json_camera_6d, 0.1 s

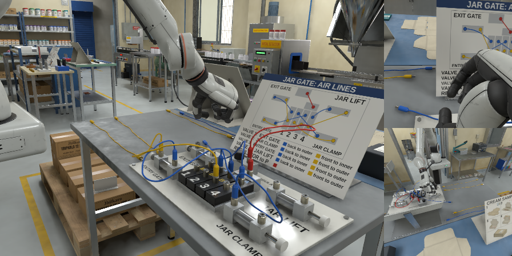R 65 -30 973, -12 70 70, 98 -5 21, 11, tips 25 44 155, 25 90 157, 9 62 105, -14 58 94, -30 56 85. Base. Camera 390, 2 -96 -29
{"arm": {"position": [0.065, -0.030, 0.973], "rotation": [-0.184, -0.713, 0.676, 0.976, -0.049, 0.214], "gripper": 0.011, "thumb": [0.025, 0.044, 0.155], "index": [0.025, 0.090, 0.157], "middle": [0.009, 0.062, 0.105], "ring": [-0.014, 0.058, 0.094], "little": [-0.030, 0.056, 0.085]}, "base": [0.000, 0.000, 0.000]}

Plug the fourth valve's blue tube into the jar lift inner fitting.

{"arm": {"position": [0.057, -0.007, 1.018], "rotation": [-0.189, -0.706, 0.683, 0.975, -0.054, 0.214], "gripper": 0.011, "thumb": [0.025, 0.044, 0.155], "index": [0.025, 0.090, 0.157], "middle": [0.008, 0.062, 0.105], "ring": [-0.014, 0.058, 0.094], "little": [-0.030, 0.055, 0.084]}, "base": [0.000, 0.000, 0.000]}
